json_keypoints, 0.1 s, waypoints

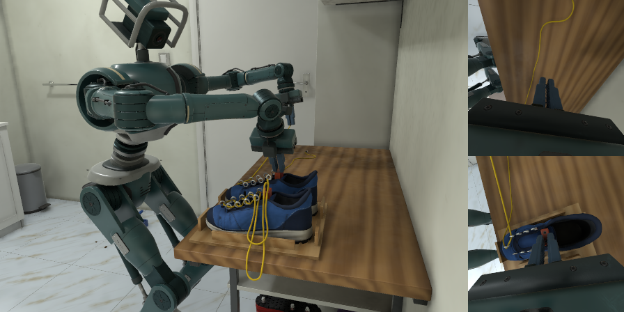R 528 -104 139, 1 48 -88, 100 0 1, 8. L 434 379 175, 21 -19 -96, 98 0 21, 4. Base. Camera 802 -1015 435, -39 88 -27, 92 40 -3
{"right": {"points": [526.9, -161.8, 244.8, 513.6, -104.3, 139.4, 541.9, -104.3, 139.6]}, "left": {"points": [408.5, 401.9, 289.8, 445.5, 378.8, 177.4, 421.9, 378.7, 172.2]}, "base": [0.0, 0.0, 0.000]}

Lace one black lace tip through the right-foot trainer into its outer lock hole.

{"right": {"points": [526.6, -160.6, 233.3, 512.3, -104.8, 127.1, 541.5, -104.5, 127.3]}, "left": {"points": [410.8, 434.5, 291.5, 445.0, 404.2, 180.1, 425.2, 404.2, 175.8]}, "base": [0.0, -0.4, 0.000]}
